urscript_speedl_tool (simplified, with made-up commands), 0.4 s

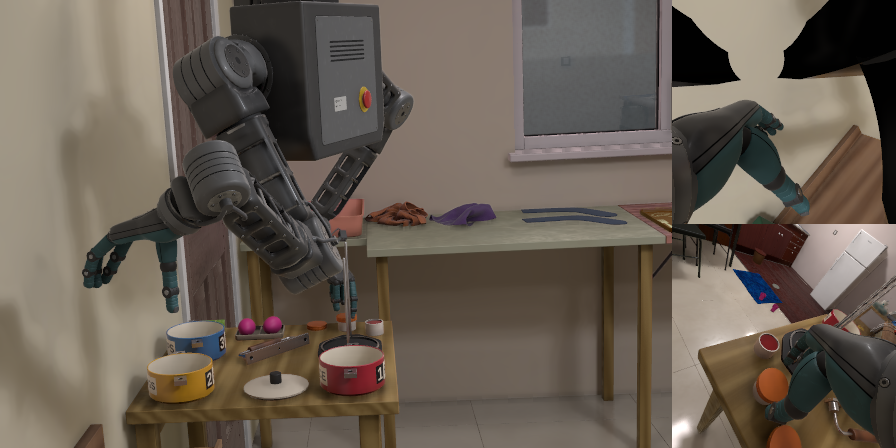R -13 620 2135, 4 100 -1, 47 -3 -88, 44, tips 15 6 124, 15 85 126, 6 44 66, -10 42 59. L -290 309 1212, -24 96 12, 87 27 -40, 96, tips 15 12 123, 21 -106 124, 4 -106 125, -12 -107 122. Base. Camera 671, -1 19 98, 100 6 0

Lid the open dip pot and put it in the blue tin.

right: speedl(in_tool([-0.109, -0.123, -0.012, -0.01, -0.03, 0.00]), a=5)
right: rq_move(144)
right: set_thumb([0.000, 0.005, 0.000])
right: set_index([0.000, -0.005, -0.002])
right: set_middle([0.000, -0.002, 0.012])
right: set_ring([0.000, -0.005, 0.013])
left: speedl(in_tool([0.000, 0.000, 0.000, 0.00, 0.00, 0.00]), a=5)
left: rq_move(0)
left: set_thumb([0.000, 0.000, 0.000])
left: set_index([0.000, 0.000, 0.000])
left: set_middle([0.000, 0.000, 0.000])
left: set_ring([0.000, 0.000, 0.000])
set_base([0.000, 0.000, 0.000])
